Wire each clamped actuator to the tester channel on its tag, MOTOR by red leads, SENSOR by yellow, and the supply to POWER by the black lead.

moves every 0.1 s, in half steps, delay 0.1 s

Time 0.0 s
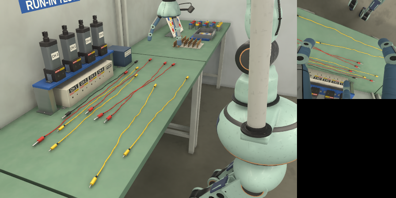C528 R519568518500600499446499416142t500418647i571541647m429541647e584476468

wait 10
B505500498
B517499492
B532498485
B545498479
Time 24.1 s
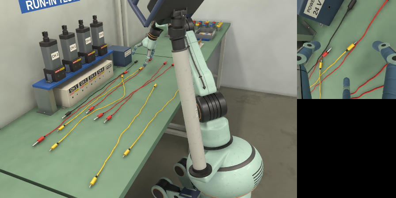C528 R485634636471595516593531481116t500433647i557533647m444533646e531566544

R480524498511486451500t500505500i489494500m511494500
R479526500514486452500t500507500i489494500m511493500
R479526502520488454500t500508500i490494500m511494500
R478526504523492457500t500508500i490494499m511494498
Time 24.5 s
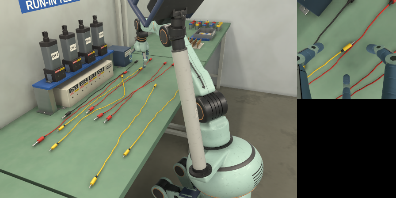C528 R482639636501597522600501491095t500440647i546527646m455526646e521573545

R480518504521494467500t500508500i490494495m511494494
R487514502516494475500t500509500i490494491m510494490
R494506500510496486500t500509500i488493487m511494488
R498502499t500511496i490494491m510494492
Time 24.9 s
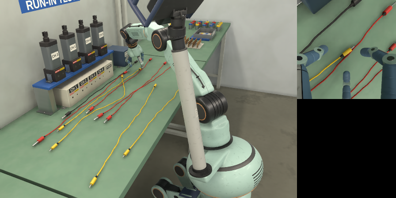C528 R479642637521591536598479495067t500450647i533519640m468518639e515575544

Rt500512492i490494495m509494496
Rt500512488i491495498m508495498
Rt500512489i495497499m505497499
Rt500510493i495497499m505497499
